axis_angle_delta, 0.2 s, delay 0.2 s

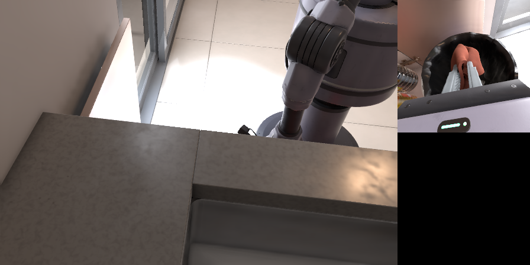R 431 -70 391, 45 -57 -69, -78 -63 1, 18. Camera 940 424 1320, -45 -51 -74, -78 62 5

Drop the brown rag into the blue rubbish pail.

position: 0.0 0.0 -0.2; rotation: 0.65 -0.76 0.06 0.5; gripper: 5.3
